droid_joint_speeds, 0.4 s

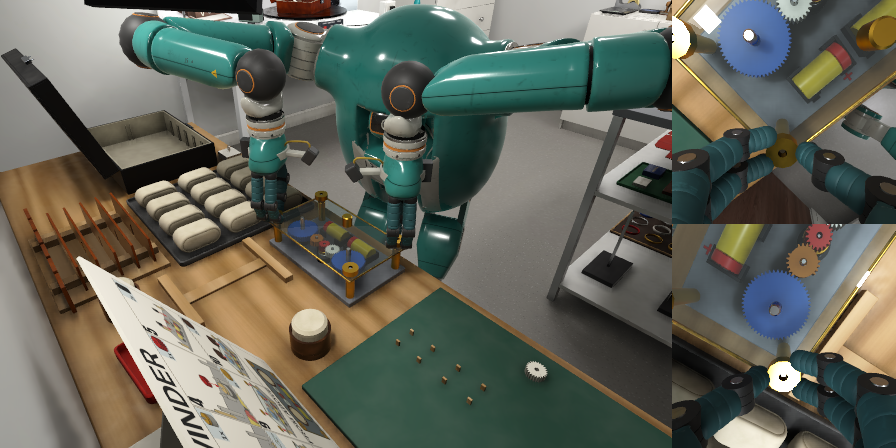R joints 119 64 -76 120 100 -87 70, 428 -112 877, 0 0 -100, 98 22 0, 14, tips 0 -18 145, 12 12 146, -12 13 146. L joints 130 65 -88 124 -75 79 -71, 404 105 879, -2 0 -100, -91 -40 1, 14, tips 0 17 145, 12 -13 146, -12 -15 146. Torso joints 361. Base. Camera 953 273 1291, -73 -37 -57, -45 89 -1

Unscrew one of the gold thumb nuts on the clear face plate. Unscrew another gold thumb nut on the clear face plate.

[-0.06, 0.00, 0.11, 0.01, -0.01, -0.08, -2.19, 1.00, 0.000, 0.000, 0.000, 0.000, 0.000, 0.000, 0.000, 0.000, 0.000, 0.17, 0.02, -0.16, 0.00, 0.06, -0.09, 2.19, 1.00, 0.000, 0.000, 0.000, 0.000, 0.000, 0.000, 0.000, 0.000, 0.000, -0.008, 0.000, 0.000, 0.000]
